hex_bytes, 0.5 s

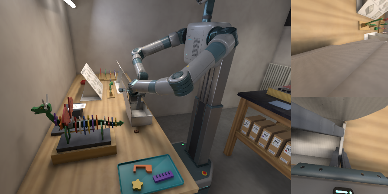R -46 572 1085, -14 99 -4, -29 0 96, 10. L -106 519 1053, -19 77 61, -23 -64 73, 0. Base. Camera 1478, 1 40 91, 100 -4 0

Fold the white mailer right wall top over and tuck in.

80880480680580A7F2CCB803803805800800800FFF800800800
